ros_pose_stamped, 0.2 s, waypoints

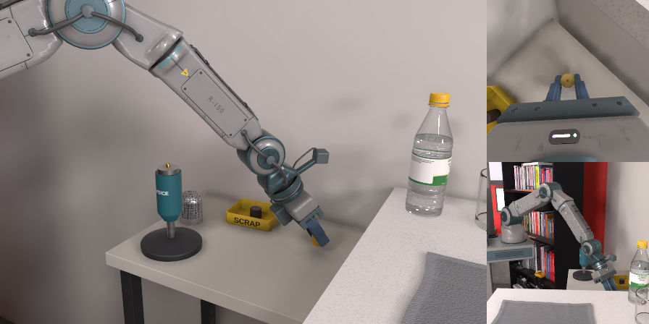R 420 -648 838, 27 -49 -83, -88 -48 0, 24. Camera -397 -623 1260, 94 14 -32, 15 -99 1
pose: {position: {x: 0.4202, y: -0.6476, z: 0.8379}, orientation: {x: 0.823, y: -0.486, z: 0.254, w: 0.148}}
gripper: {position: 0.0245}

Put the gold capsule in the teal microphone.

pose: {position: {x: 0.4196, y: -0.6361, z: 0.8787}, orientation: {x: 0.829, y: -0.476, z: 0.256, w: 0.144}}
gripper: {position: 0.0005}
